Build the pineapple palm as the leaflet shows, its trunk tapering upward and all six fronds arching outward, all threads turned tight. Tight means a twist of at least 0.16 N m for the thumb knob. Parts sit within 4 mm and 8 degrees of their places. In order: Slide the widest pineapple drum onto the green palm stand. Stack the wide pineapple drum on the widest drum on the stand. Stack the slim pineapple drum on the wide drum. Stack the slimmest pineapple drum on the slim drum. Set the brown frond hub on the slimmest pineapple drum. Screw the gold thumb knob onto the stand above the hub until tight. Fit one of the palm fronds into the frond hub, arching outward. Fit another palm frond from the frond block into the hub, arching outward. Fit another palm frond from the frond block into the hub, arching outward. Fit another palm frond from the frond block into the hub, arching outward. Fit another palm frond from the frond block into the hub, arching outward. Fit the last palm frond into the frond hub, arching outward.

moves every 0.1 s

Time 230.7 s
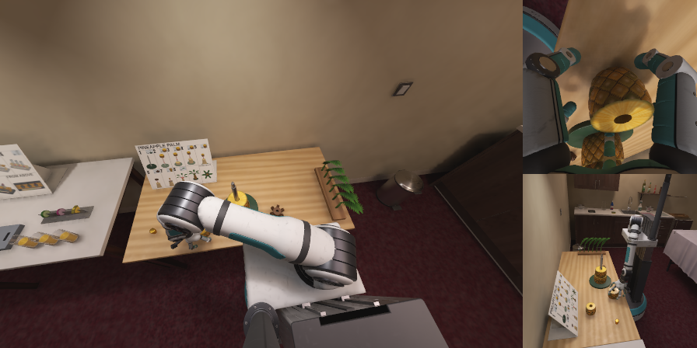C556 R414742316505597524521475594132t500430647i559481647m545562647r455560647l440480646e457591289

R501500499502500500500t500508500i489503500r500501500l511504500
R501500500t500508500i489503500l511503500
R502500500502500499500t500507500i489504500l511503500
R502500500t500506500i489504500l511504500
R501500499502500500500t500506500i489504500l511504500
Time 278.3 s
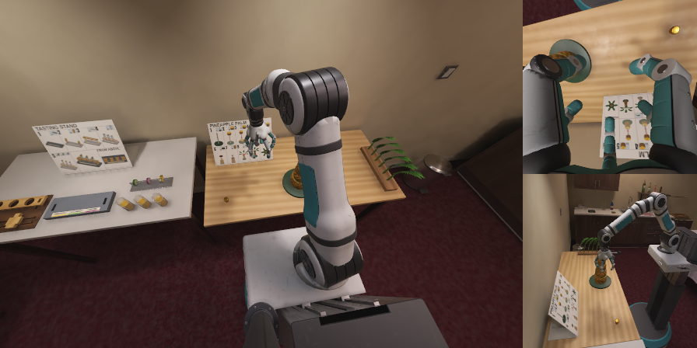C556 R494661395512599491440515579096t500439647i551483647m531543647r468543647l450484647e520545320

R451523485499477504500t500509500i489504500m493491500r507491500l511504500
R453525483499477504500t500509500i489504500m493490500r507491500l511503500
R454526482499478504500t500510500i488504500m493490500r507490500l511503500
R456529480500478504500t500510500i495502500m497495500r503495500l505501500
R457531479500478504500t500511500i495501500m497496500r503495500l504501500
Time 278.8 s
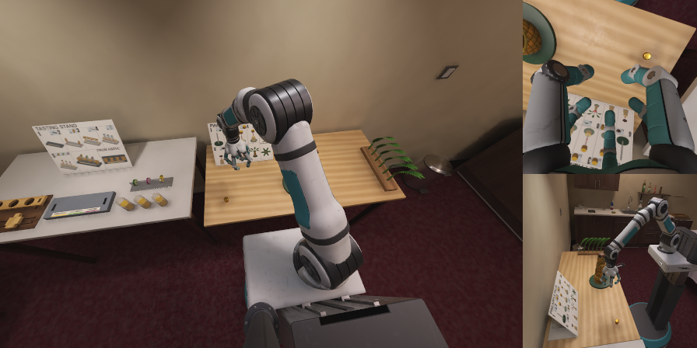C556 R468677385510599494412511546067t500454647i537488647m523531647r477532647l464488647e507551321

R460533478500479505500t500511500l502501500
R462535478500479505500t500502499i495501499m497496499r503496499l504502499
R465538478501479504500t500506498i489504496m493490496r507490496l512504496
R467540478501480504500t500503500i500501500m500500499r500500499l501500500
R472544479501481505500t500505499i497501499m498497499r503497499l503501499
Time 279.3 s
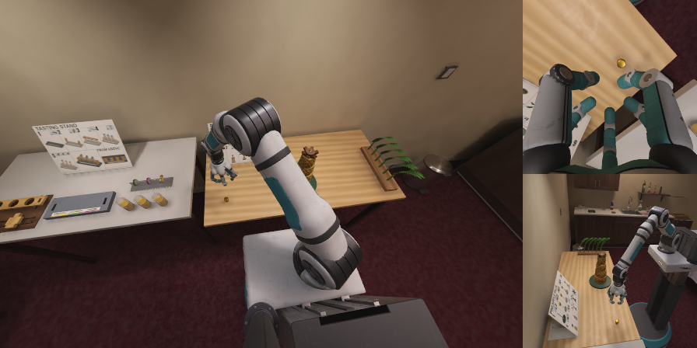C556 R447698374505600497400505508050t500463646i530491645m518525645r481525645l470490645e494562322

R477546482502482505500t500509498i492503497m495493497r505493497l508503497
R484545487502485504500t500500501i504499501m502503501r498503501l496499501
R491543491502489503500i506498502m504505502l494498502
R497539495501494502500
R500534498
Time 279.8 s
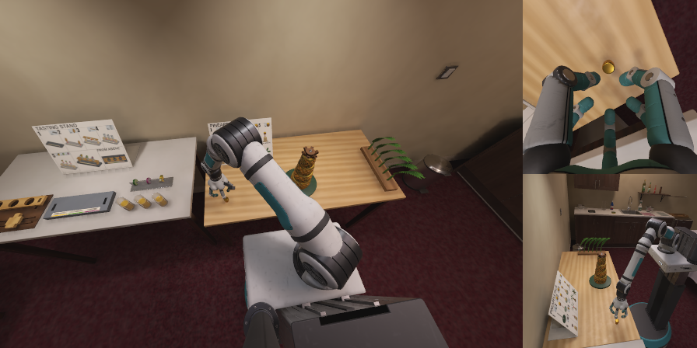C556 R440723369500600500401500486054t500464647i533489646m521528646r480528646l467490646e484576325

R502527499
R501519499
R501509499
hold
hold
hold
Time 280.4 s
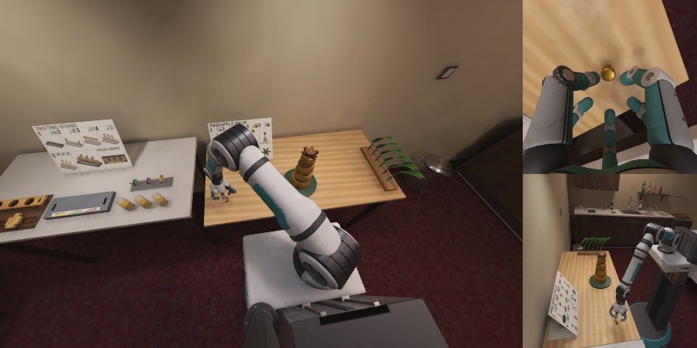C556 R440730369500600500401500487055t500464647i534489646m521529647r479529646l466489646e482583327

R504508499
R506517499501500500500
R506520499
R505519499
R504518498
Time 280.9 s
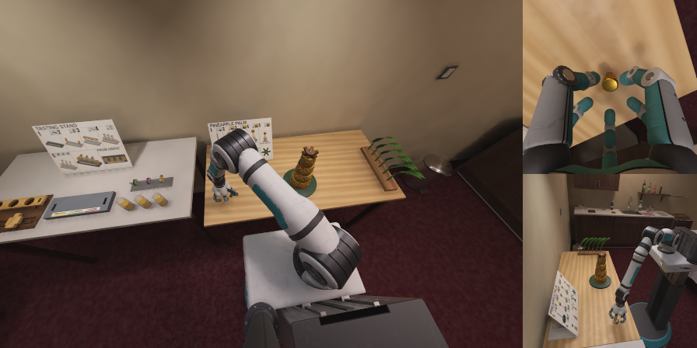C556 R442739369500600500401500487055t500464647i534489646m521529647r479529646l466489646e481589329

R502516499
R501514499
R501513499
hold
R501501499
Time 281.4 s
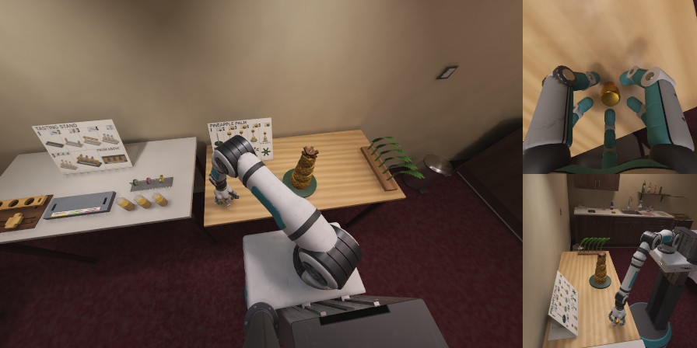C556 R443746368500600500401500487055t500464647i534489646m521529647r479529646l466489646e480596330

R501499499
Rt500503499i499500500m499499500r500499500l501500500
Rt500506499i495501500m497496500r502497500l505501500
Rt500509500i492502500m495493500r505494500l508502500
Rt500510500i490503500m494491500r506492500l510503500
Rt500511500i489504500m493491500r507491500l511504500
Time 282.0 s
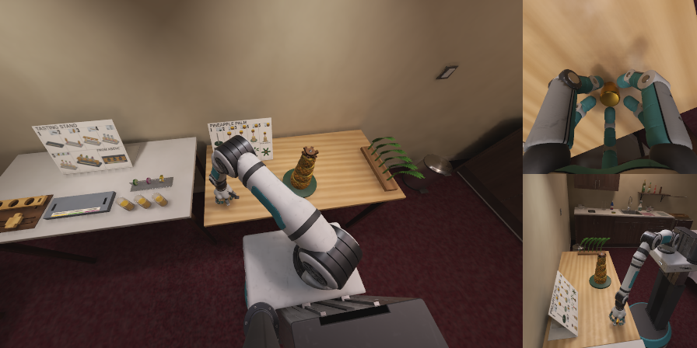C556 R443746368500600501401500487040t500473647i527491647m517523647r483524646l473491647e480596330

Rt500511500i489504500m493490500r507491500l511504500
Ri489504500m494491500r507491500l510504500
Rt500498500i497501500m499499500r503496500l505502500
Rt500505497i494502496m496494496r503496497l505501497
Rt500511494i486505491m491487491r507490492l513504492
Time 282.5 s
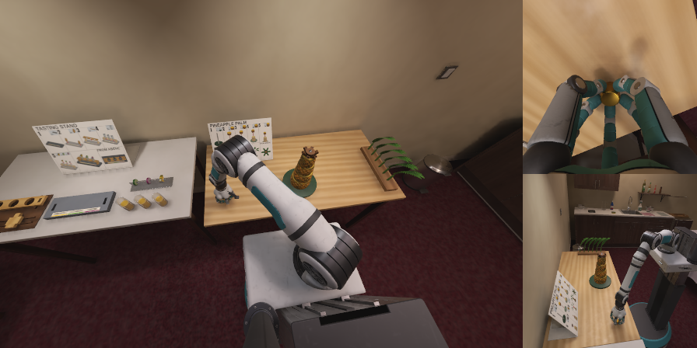C556 R442746369500600501401500487026t500479647i520493648m513517648r488517648l481494648e480596331

Rt500517491i479507486m486482486r511484487l520506486
Ri479507487m486481487r512483488l520507487
hold
Rt500513493i482505490m489484489r510487491l517506490
Rt500511495i485504492m491486491r508489493l514505492
hold
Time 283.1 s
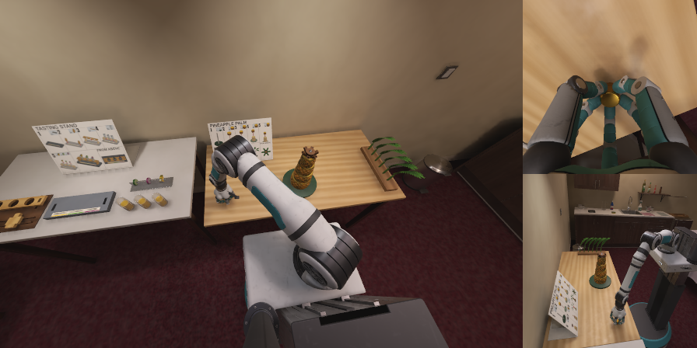C556 R443746368500600501401500487024t500481646i519494647m512517647r488516646l481494646e480596330

hold
R501487499
R501476499
R501470500499500500500t500512494i484505491r509488492l515505491
R503467501498499500500i483505491m490485490r510488492l516505491
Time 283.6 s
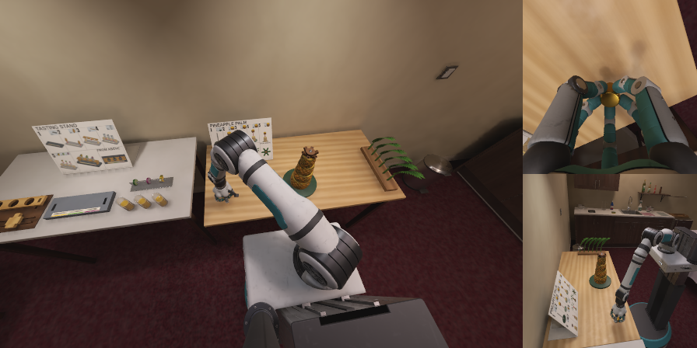C556 R443738368500600500401500487024t500481647i519494647m512516647r488516646l481494646e481589329

R508460506496497501500t500514492i481505489m489483488r511486490l518506489
R514456512494494501500t500515492i479506488m488481487r512484489l520507488
R521454519494493502500
R525455524495492503500t500515492
R528457526496492503500
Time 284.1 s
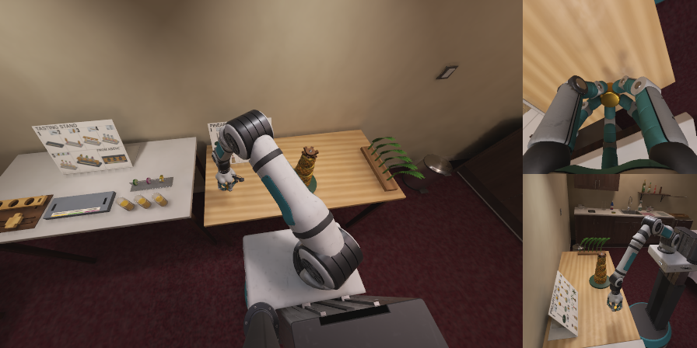C556 R451715376497600491403495476023t500481646i519494647m512516647r488516646l482494646e492573331

R531460526497492503500
R533462525499493503500
R535463524500493503500
R537463523500493502500
R539464522501493502500
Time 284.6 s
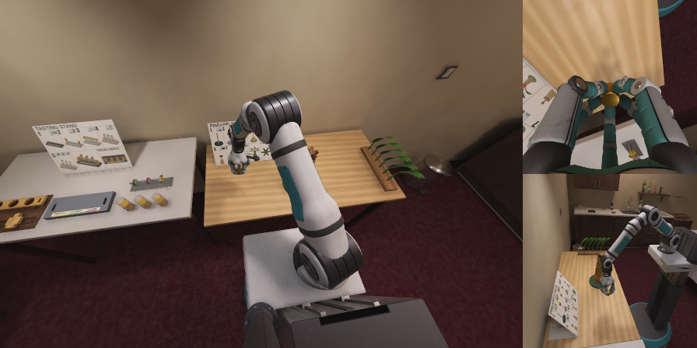C557 R468694390493599488408489463023t500481646i519494647m512516647r488516646l482494646e507562332

R541466521502493502500
R543467519502493502500
R544468517502493501500
R545469515502493500500
R546470513502494500500
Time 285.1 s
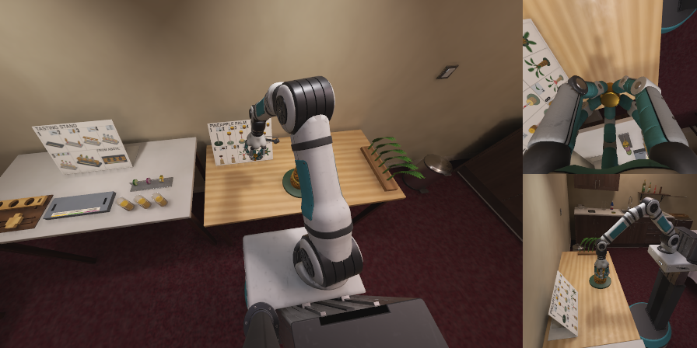C557 R491677401491599491414488450023t500481646i519494647m512516647r488516646l482494646e521553329

R548470511502494500500
R549471508502494500500
R549472506503494499500
R550474504503494499500
R551475503502494499500
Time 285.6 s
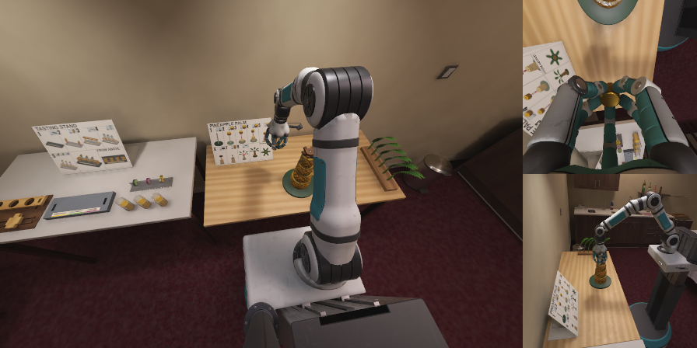C557 R518662406492600495420490440023t500481646i519494647m512516647r488516646l482494646e533545323

R552476500502494498500
R552476498502494497500
R552478495502494497500
R552482493502494497500
R551488491503494497500
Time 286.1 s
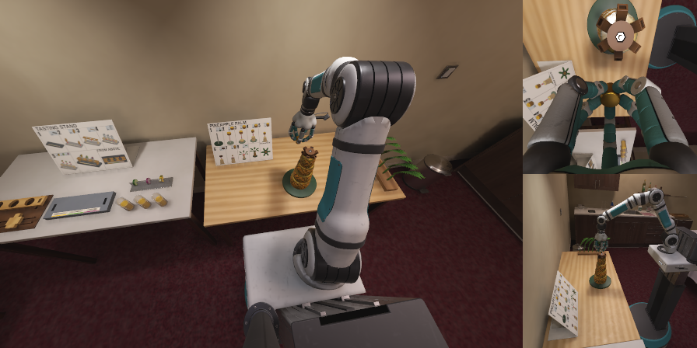C556 R546650405496600498428496431023t500481646i519494647m512516647r488516646l482494646e543540317

R548495491502495497500
R534508493501496498500
R518518496501497498500
R507520498
R502516498
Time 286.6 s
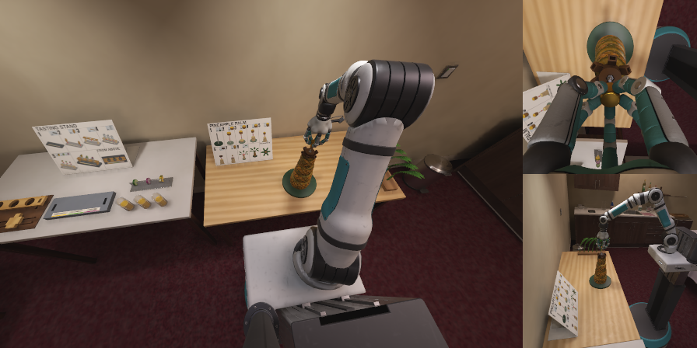C556 R562656403500600500432500426023t500481646i519494647m512516647r488516646l482494646e548540316

R500508498
hold
Ri479505487r513485489l520506487
hold
R500500499
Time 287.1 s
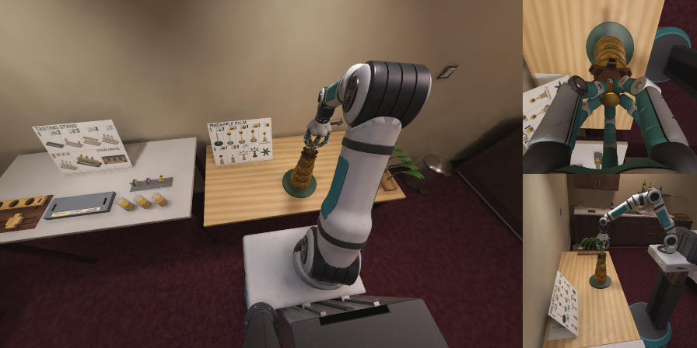C556 R562658403500600500432500426023t500481646i519494647m512516647r489516646l482494646e548541317

R499503499
R499507499
R499507499
R500506499
R500504499
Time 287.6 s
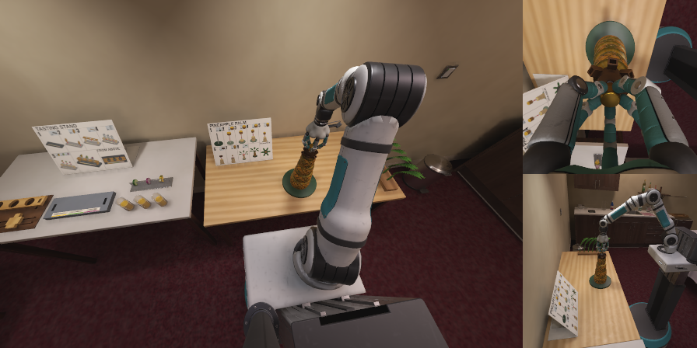C557 R561662403500600500432500426023t500481646i519494647m512516647r489516646l482494646e548542319

R501504499
hold
hold
R500499498i479506487m488481487r512485489l520505488
hold
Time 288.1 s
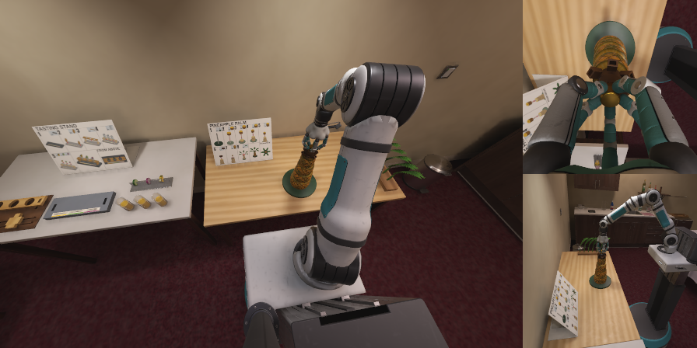C557 R561663403500600501432500426023t500481646i519494647m512516647r488516646l482494646e548542319

R500499499500503500500
R500498498500522500500
R500498498500542500500
R500498498500551501500
R500498498500552501500
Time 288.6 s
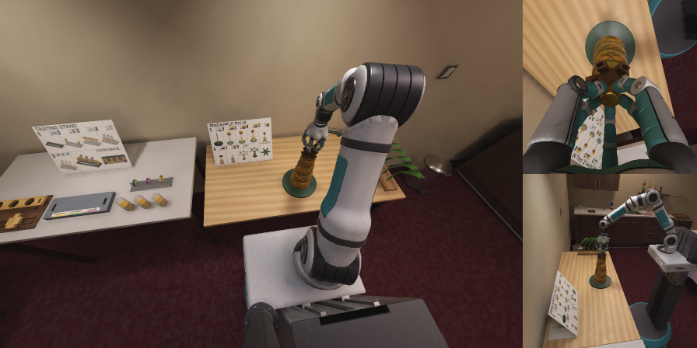C557 R561663403500600500402500480023t500481646i519494646m512516647r489516646l482494646e548542319

R500498498500552500500
R500498499500553500500
R500498499500553501500
R500498499500552501500
R500498499500552500500
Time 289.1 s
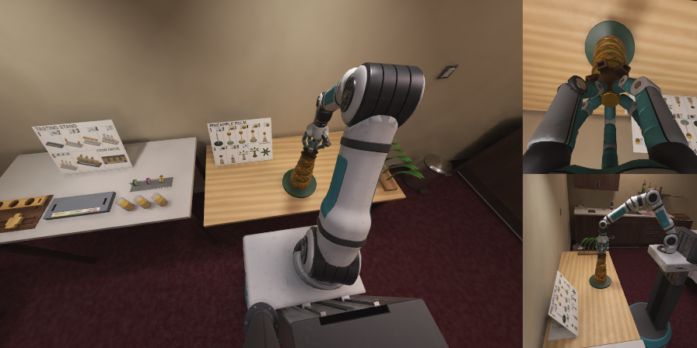C557 R561663403500600500430500572023t500481646i519494647m512516647r489516646l482494646e548542319

R500498499500552500500
R500498499500553500500
R500498499500553500500
R500498499501552500500
R500498499501552500500
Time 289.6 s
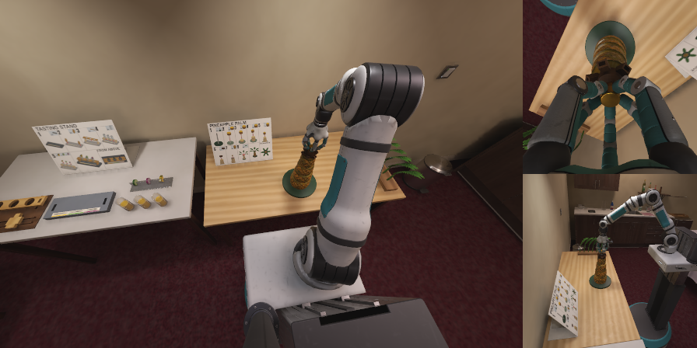C557 R561663403500600500523500597023t500481646i519494647m512516647r489516646l482494646e548543320

R500497499500552500500i479507487r511485489
R500497499500552500500
R500498499501553500500
R500497499501553500500
R501497499500552500500
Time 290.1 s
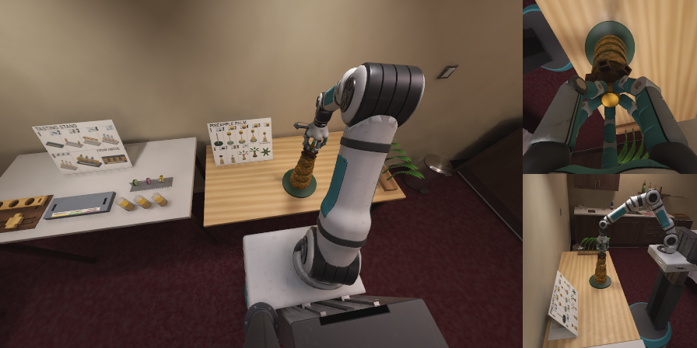C557 R561663403500600500594500533023t500481646i519494647m512516647r488516646l482494646e548542319

R501497499500552500500
R501497499501552500500
R501497499501552500500
R501497499500553500500
R501497499500553500500
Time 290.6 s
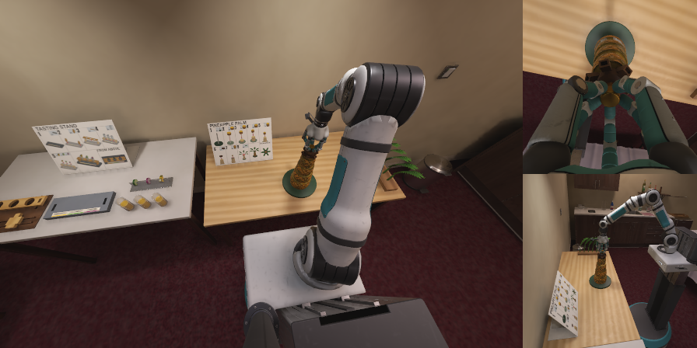C557 R561663403500600500579500439023t500481646i519494647m512516647r488516646l482494646e548542319

R501497499500552500500
R501497499500552500500
R501497499500552500500
R500497498500537500500
R500497498500515500500
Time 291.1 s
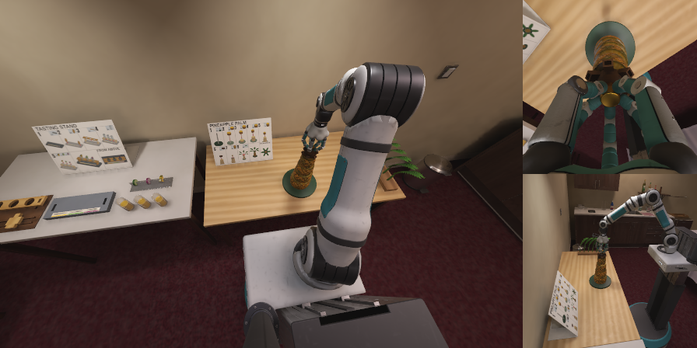C557 R561663403500600501509501400023t500481646i519494647m512516647r488516646l482494646e548542319

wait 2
Rt500511494i486505492m492487492r507490494l513503493
R501496498t500503499i497501499m498497499r502498499l503501499
Rt500499500i501500500m500501500r500501500l499500500
R501497499500497500500r500501500
R501497499500479500500t500500499i500500499m500500499l500500499
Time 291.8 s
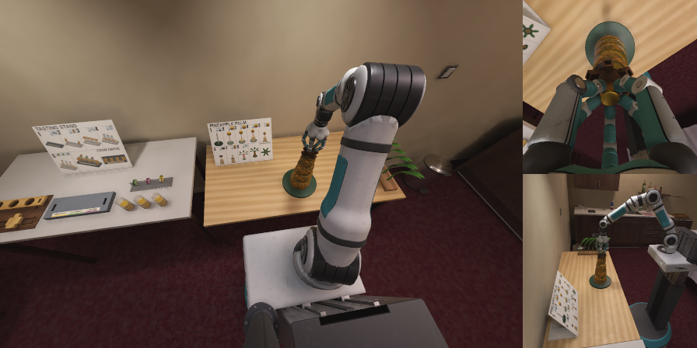C557 R562663403500600501515501401027t500479647i521493647m513518647r487518647l479493647e548542319

R500498499500459500500t500500499i501500499m501500499r500500499l500500499
R500500499500451500500t500497499i503499499m503503499r498503499l497499499
R500500499500450500500t500492500i507497500m505506500r495507500l493498500
R500500499500449500500t500492500m504506500l493498500
R500499498500449500500t500495500
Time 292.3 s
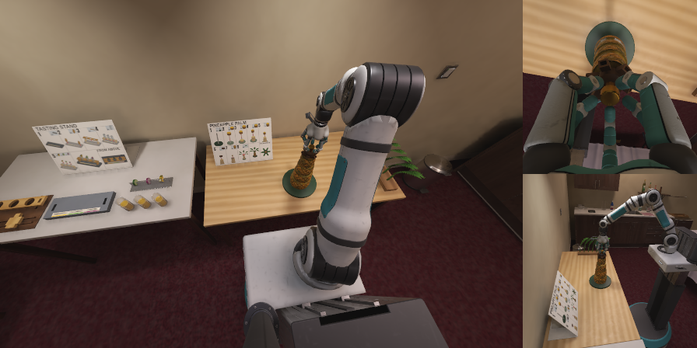C556 R561663403500600500588500453042t500471646i526491646m517523646r483524646l473491646e548542319

R501499498500449500500r499501500
R501499499500449500500i501500500
R501500499500450500500
R500500499500450500500
R500499499500449500500
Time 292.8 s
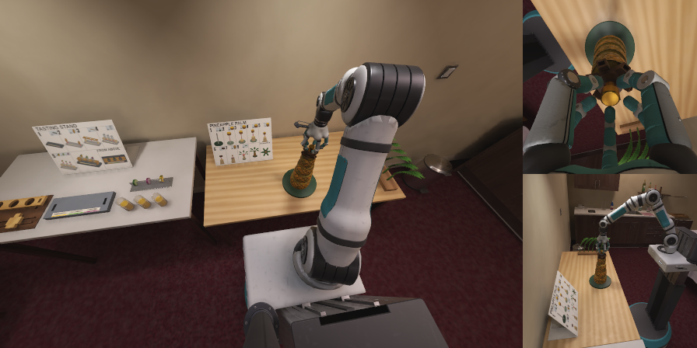C556 R561663403500600500589500546043t500470646i528491647m518524646r482524646l472491646e548542319

R500499499500449500500
R501499499500450500500
R501500499500450500500
R500500499500449500500
R500499499500449500500
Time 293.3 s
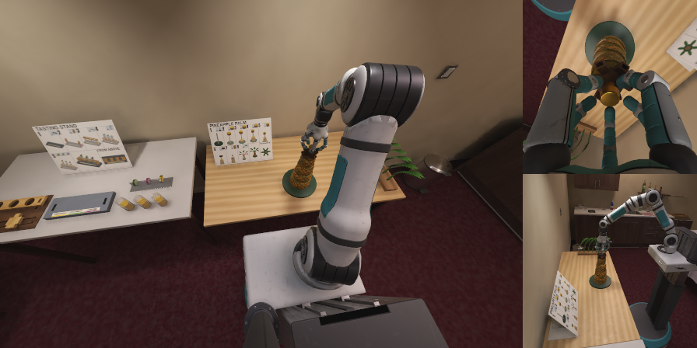C556 R561663403500600500512500599043t500470646i528491647m518524646r482524646l472491646e548542320

R500499499500449500500
R501499499500450500500
R501499499500450500500
R500499499501449500500
R500500499501449500500
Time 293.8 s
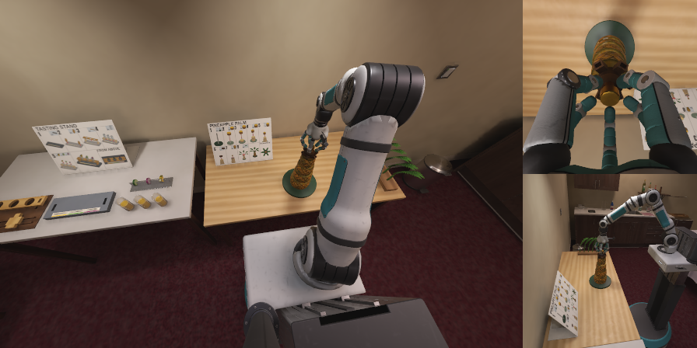C556 R561663403500600500425499566043t500470646i528491647m518524646r482524646l472491646e548542319

R500500498500450500500
R501499499500450500500
R501499499500449500500
R500499499500449499500
R500499499500449500500
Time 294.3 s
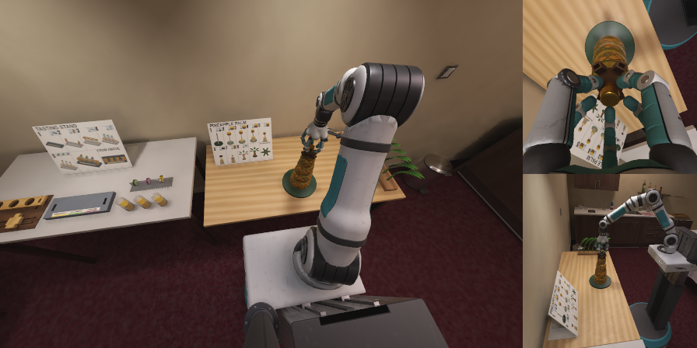C556 R561663403500600500403500475043t500470646i528491647m518524646r482524646l472491646e548543320

R500499499500450500500
R501500499501450500500t500502500i497501500m498498500r501498500l502501500
R500500498501449500500t500506500i494502500m496495500r503495500l505502500
R501499498500454500500t500509500i491503500m494492500r505493500l509503500
R500499499500473500500t500511500i489504500m494491500r507491500l510504500
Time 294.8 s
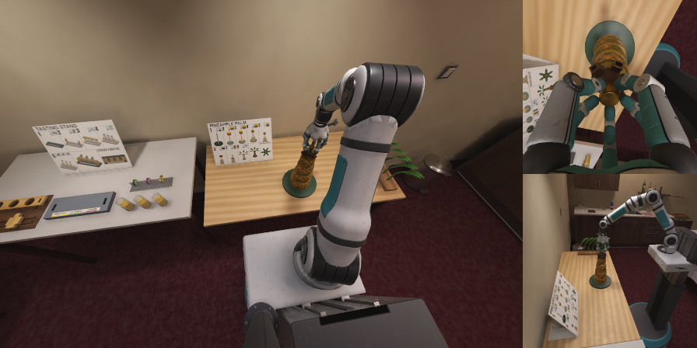C556 R561663403500600500458500409030t500477646i522493647m513519647r486519647l478493647e548542320

Rt500506500i495502500m497495500r504495500l506502500
R500499499500499500500t500503498i494502497m497495497r503496497l505502497
R500500499500505500500t500508494i486504491m492489491r508490492l512504492
R500500499500524500500t500511493i482505489m490486489r510487490l516505490
R500499499500542500500t500508495i487504492m492489492r507490493l512503493
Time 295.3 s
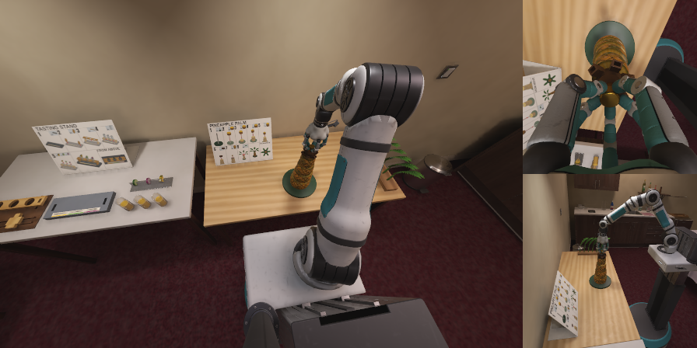C557 R561664403500600500439500420024t500480645i519493646m512516646r489516645l481494646e548543320

R500498499500550500500t500509496i486505492l513503493
R500498499500551500500t500510495i484506491m490488492r508488493l515503492
R501498499500551500500t500512494i482507489m489486490r509486491l517504490
R501498499500550500500t500512493i481507488m488485489
R500498499500550500500r510486490
